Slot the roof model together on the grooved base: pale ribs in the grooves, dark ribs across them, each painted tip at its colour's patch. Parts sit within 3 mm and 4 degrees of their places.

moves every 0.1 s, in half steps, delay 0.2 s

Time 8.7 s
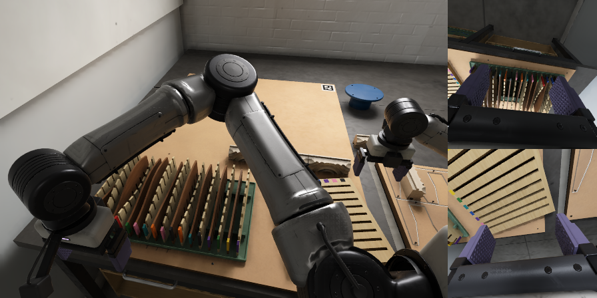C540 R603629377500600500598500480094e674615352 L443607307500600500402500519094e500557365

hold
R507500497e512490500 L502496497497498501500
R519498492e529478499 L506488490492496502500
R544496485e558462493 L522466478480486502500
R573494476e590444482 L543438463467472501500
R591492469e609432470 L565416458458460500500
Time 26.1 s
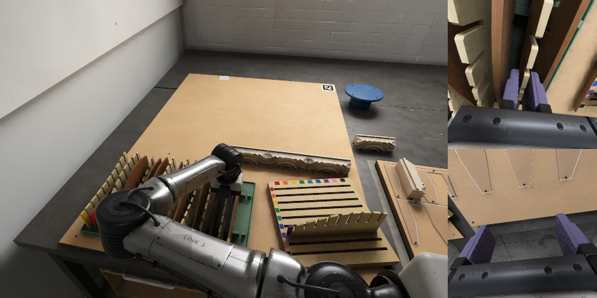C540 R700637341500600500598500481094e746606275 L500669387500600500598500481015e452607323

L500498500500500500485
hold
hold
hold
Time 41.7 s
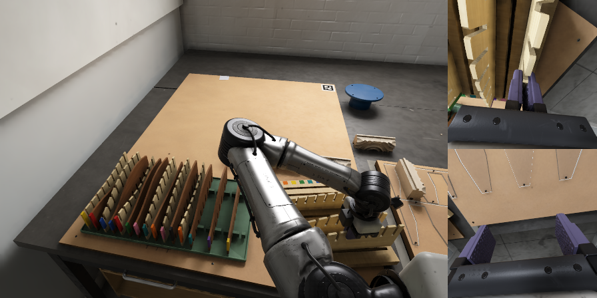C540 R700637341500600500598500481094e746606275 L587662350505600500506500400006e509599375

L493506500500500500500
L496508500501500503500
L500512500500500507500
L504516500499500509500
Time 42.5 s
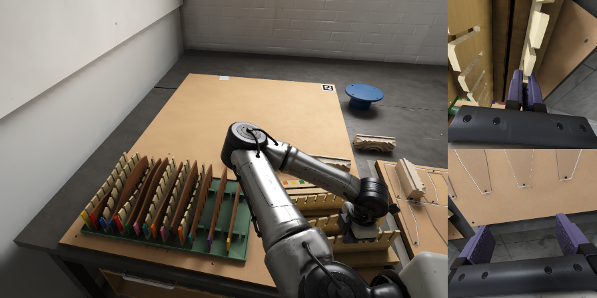C540 R700637341500600500598500481094e746606275 L587667350501600500506500400006e511603376

hold
hold
L500500500500500500515
L500500500500500500509
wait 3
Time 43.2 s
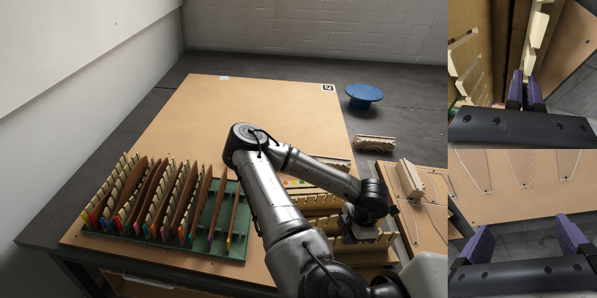C540 R700637341500600500598500481094e746606275 L587668350500600500506500400006e512604376

hold
hold
hold
hold
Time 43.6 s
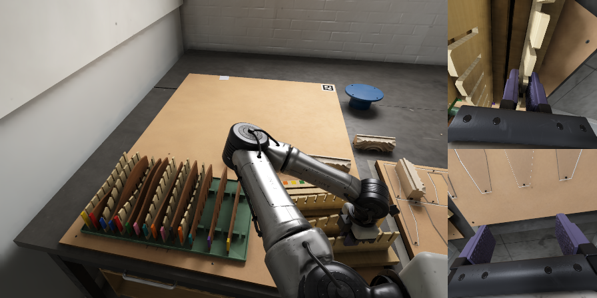C540 R700637341500600500598500481094e746606275 L587668350500600500506500400015e512604376

L500498500
L500484500
L500468500
L499452502
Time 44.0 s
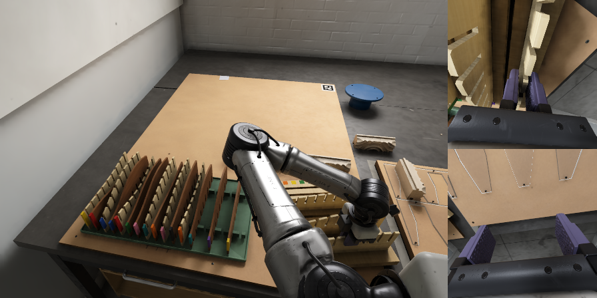C540 R700637341500600500598500481094e746606275 L587668350500600500506500400015e512604376

L494446506500498500500
L474462517500490500500e465470484
L446486531500482500500e430486472
L415498549500472500500e395500453
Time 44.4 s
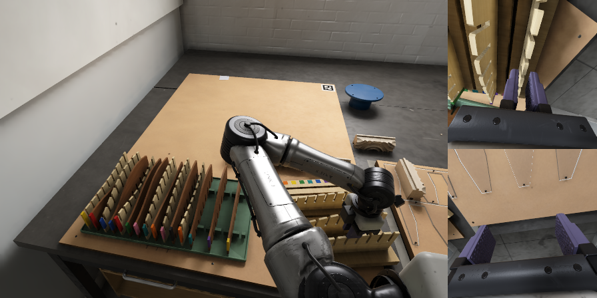C540 R700637341500600500598500481094e746606275 L586658351500600500507500400015e510598375

L392500563500462500500e376506435
L380500568500458500500e371508420
L376502566500458500500e382512413
L374500562499458502500e398516410
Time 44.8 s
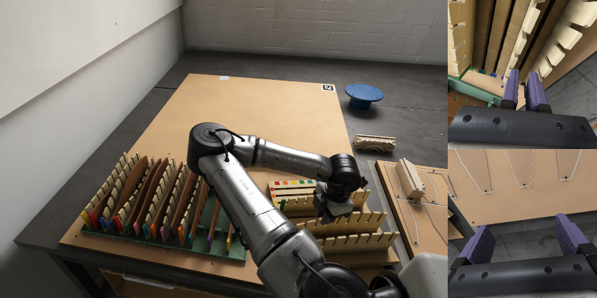C540 R700637341500600500598500481094e746607275 L567657362501600500530500405015e490597366

L373500559501458503500e414514411
Re502494501 L373500552502458501500e424512410
L373500545502458501500
L370500538499458502500
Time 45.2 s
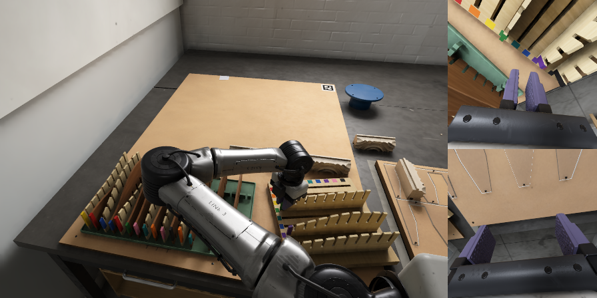C540 R700637341500600500598500481094e746607275 L541657375500600500557500418015e467600348

L368502533499458502500
L369500528502458501500
L367500523502458501500
L366500517499458502500
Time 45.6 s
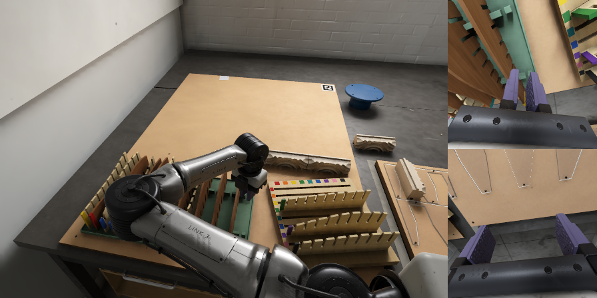C540 R700637341500600500598500481094e746606275 L513657383501600500580499440015e455603330

L368500514499458502500
L377500510501460503500
L390500508502466501500
L424500506502476501500
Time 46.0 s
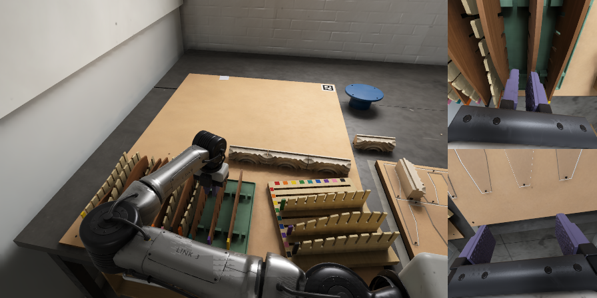C540 R700637341500600500598500481094e746606275 L485657387501600499594499467015e449606316

L460500504502486501500
L487500502
hold
L502500501499500502500
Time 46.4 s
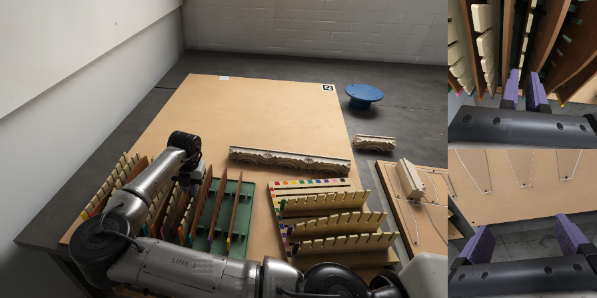C540 R700637341500600500598500481094e746606275 L471657388501600500598500482015e447607310

hold
hold
L500506500
L500514500
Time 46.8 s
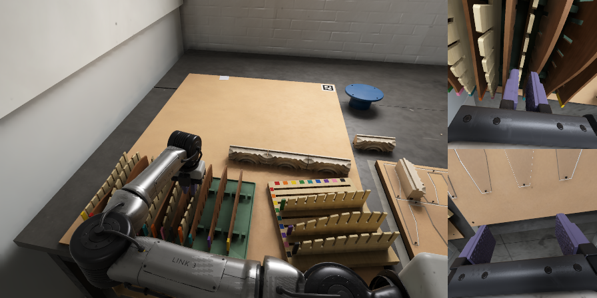C540 R700637341500600500598500481094e746606275 L471657388500600500598500482015e447607310

L500526500
L500536500
L500542500
L500544500
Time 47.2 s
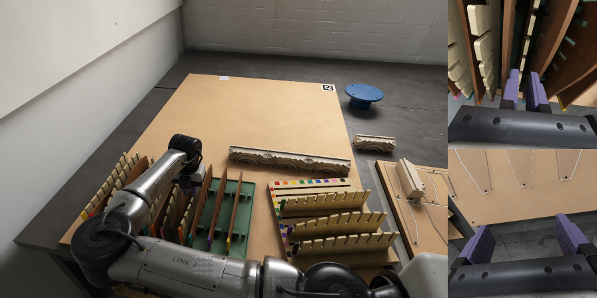C540 R700637341500600500598500481094e746606275 L471661388500600500598500482015e447607310

L500544500
L500542500
L500530500
L500518500
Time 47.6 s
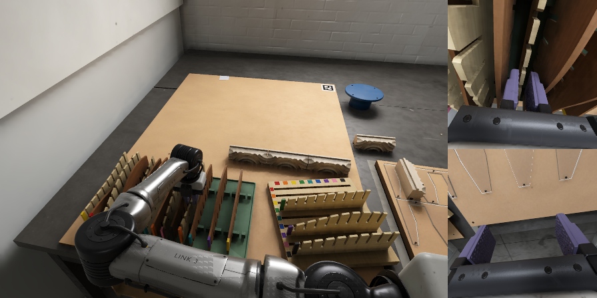C540 R700637341500600500598500481094e746606275 L471670388500600500598500482015e447608311

hold
L500502500
L500500500500500500485
hold
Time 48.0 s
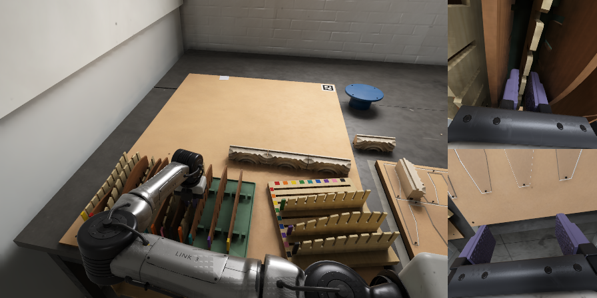C540 R700637341500600500598500481094e746606275 L471674388500600500598500482015e448608312

hold
hold
hold
hold
L500498500
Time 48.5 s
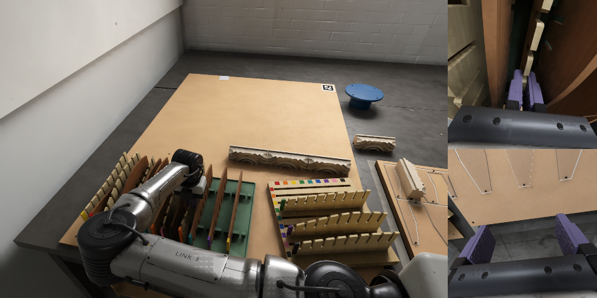C540 R700637341500600500598500481094e746606275 L471674388500600500598500482006e448608312

L500486500
L500470500
L499438502
L499410502
L499396502
